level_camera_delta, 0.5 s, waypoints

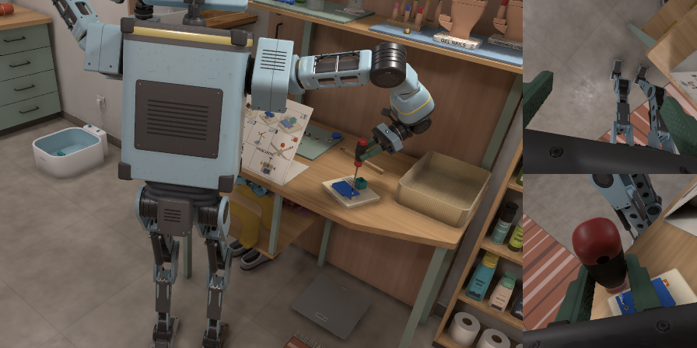R 389 700 1295, -80 57 -20, -24 0 97, 32. L -397 542 1709, 0 100 0, 99 0 -10, 110. Base. Camera 900, 4 53 85, 100 -8 0

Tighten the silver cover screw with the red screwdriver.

R504513502500506500468 L500500500 B500500500
